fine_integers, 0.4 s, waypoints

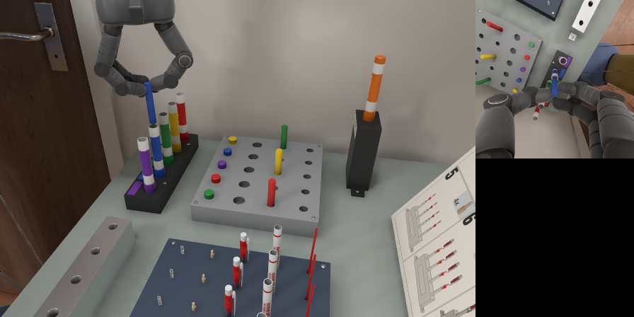R 533 10 162, 0 0 -100, -100 -9 0, 2, tips 0 -15 158, 15 13 160, -15 7 159. Camera 633 -598 418, 6 83 -55, 100 -8 -1
53307,984,16208,-23180,21181,-70,205,0,-1453,15829,1517,1267,16000,-1517,738,15862

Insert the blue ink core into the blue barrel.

53218,1002,15485,-23232,21223,-129,0,0,-1126,15651,1517,865,15802,-1517,726,15868
